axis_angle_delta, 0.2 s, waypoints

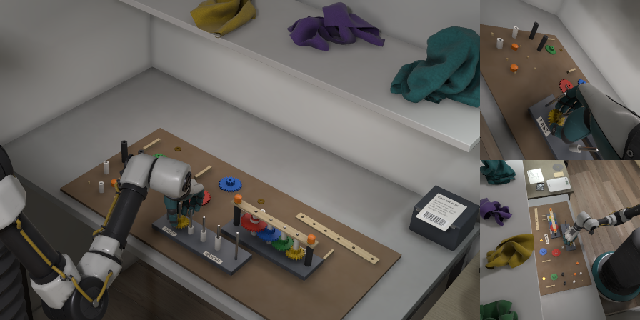R 486 -293 54, 0 0 -100, 95 31 0, 29, tips 15 25 124, 21 69 125, 4 69 125, -13 70 122, -27 71 109. Base. Camera -702 -1038 1263, 72 36 -60, 48 -88 5

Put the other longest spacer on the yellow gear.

position: 0.0 0.0 0.8; gripper: 2.9; thumb: 0.0 0.0 0.0; index: 0.0 0.0 0.0; middle: 0.0 0.0 0.0; ring: 0.0 0.0 0.0; little: 0.0 0.0 0.0
base: 0.0 0.0 0.0
